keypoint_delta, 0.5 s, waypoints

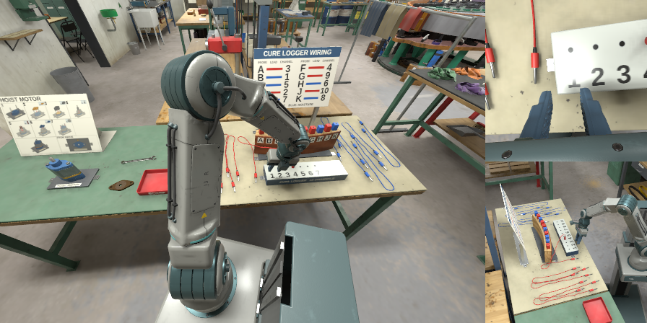R 135 564 485, -14 96 26, 99 12 7, 30. Base. Head -77 47. Camera 680, 0 73 68, 100 0 0

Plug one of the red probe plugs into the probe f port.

R434508557517513415518507412
